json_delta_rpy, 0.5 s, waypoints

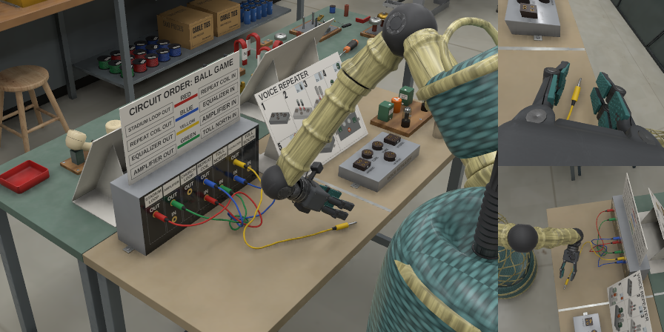R 638 -367 85, -20 -79 -57, -97 24 0, 50. Camera -275 743 1139, 63 -55 -55, -66 -75 0

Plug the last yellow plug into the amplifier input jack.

{"arm": {"position": {"x": -2.2, "y": -0.6, "z": -32.6}, "rotation": {"roll": 0.5, "pitch": -0.3, "yaw": 0.1}, "grip": 0.32}}
